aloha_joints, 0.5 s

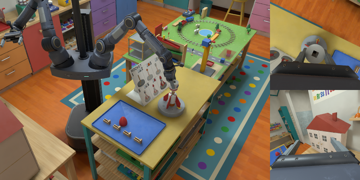R joints 16 -28 -77 125 55 84 51, 185 -436 430, 98 18 -7, 18 -98 -10, 110. L joints 48 27 -14 81 -15 37 26, 318 706 230, 8 34 -94, 97 -24 0, 57. Torso joints 578. Base. Camera 1674 497 1328, -76 -3 -65, -5 100 0
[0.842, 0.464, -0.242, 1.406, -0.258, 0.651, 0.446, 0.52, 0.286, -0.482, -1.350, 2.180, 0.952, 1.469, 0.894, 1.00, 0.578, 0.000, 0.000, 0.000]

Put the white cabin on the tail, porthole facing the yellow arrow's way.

[0.859, 0.542, -0.249, 1.426, -0.252, 0.551, 0.456, 0.43, 0.286, -0.482, -1.351, 2.180, 0.952, 1.469, 0.894, 1.00, 0.578, 0.000, 0.000, 0.000]
